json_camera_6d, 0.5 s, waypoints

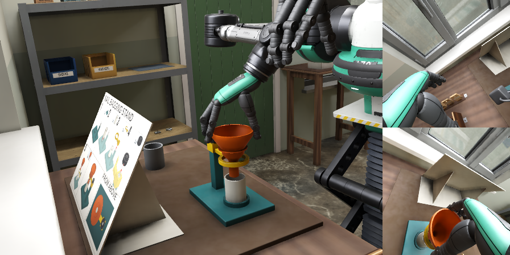R 91 17 777, 8 96 29, -100 7 5, 91, tips 15 -6 125, 20 102 125, 4 98 125, -12 96 121, -28 96 106. L 172 -115 539, 8 95 29, 88 -21 43, 96, tips 15 12 123, 21 -106 124, 4 -106 125, -13 -107 122, -28 -104 102. Camera 445, -8 -95 -29
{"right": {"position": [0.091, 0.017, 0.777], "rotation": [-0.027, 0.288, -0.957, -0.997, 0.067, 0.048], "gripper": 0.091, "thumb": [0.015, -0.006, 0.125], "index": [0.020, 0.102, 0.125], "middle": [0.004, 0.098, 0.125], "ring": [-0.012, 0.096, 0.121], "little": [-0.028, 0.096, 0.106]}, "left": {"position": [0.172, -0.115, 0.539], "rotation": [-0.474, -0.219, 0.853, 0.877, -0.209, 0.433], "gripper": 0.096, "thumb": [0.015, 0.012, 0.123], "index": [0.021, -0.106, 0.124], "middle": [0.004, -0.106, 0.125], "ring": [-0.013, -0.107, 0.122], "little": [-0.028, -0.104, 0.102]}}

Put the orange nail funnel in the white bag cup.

{"right": {"position": [0.094, 0.024, 0.781], "rotation": [-0.034, 0.291, -0.956, -0.996, 0.070, 0.056], "gripper": 0.077, "thumb": [0.015, 0.005, 0.127], "index": [0.019, 0.096, 0.127], "middle": [0.004, 0.095, 0.125], "ring": [-0.012, 0.096, 0.121], "little": [-0.028, 0.097, 0.106]}, "left": {"position": [0.172, -0.114, 0.539], "rotation": [-0.474, -0.218, 0.853, 0.877, -0.209, 0.434], "gripper": 0.096, "thumb": [0.015, 0.012, 0.123], "index": [0.021, -0.106, 0.124], "middle": [0.004, -0.106, 0.125], "ring": [-0.013, -0.107, 0.122], "little": [-0.028, -0.104, 0.102]}}
